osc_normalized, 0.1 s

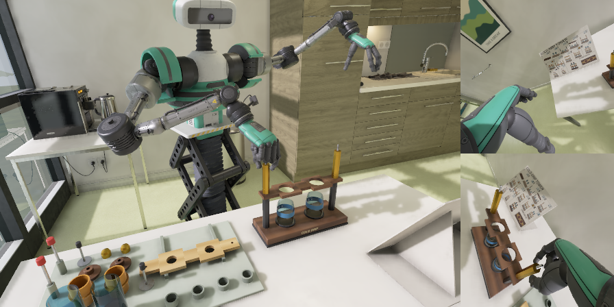R 473 -114 988, 2 0 -100, 97 26 2, 13, tips 13 28 124, 19 67 125, 6 45 70, -10 42 62, -21 41 56. L 410 489 1205, 0 0 -100, -100 1 0, 96, tips 15 12 123, 21 -106 124, 4 -106 125, -13 -107 122, -28 -104 102. Base. Camera 952 -597 1309, -74 55 -38, 62 79 -5

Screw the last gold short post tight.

[0.000, 0.000, 0.000, 0.000, 0.000, 0.000, 0.91, -0.014, 0.011, 0.000, 0.009, -0.011, 0.001, 0.000, 0.000, 0.000, 0.000, 0.000, 0.000, 0.000, 0.000, 0.000, 0.000, 0.000, 0.000, 0.000, 0.000, 0.000, -1.00, 0.000, 0.000, 0.000, 0.000, 0.000, 0.000, 0.000, 0.000, 0.000, 0.000, 0.000, 0.000, 0.000, 0.000, 0.000, 0.000, 0.000, 0.000]
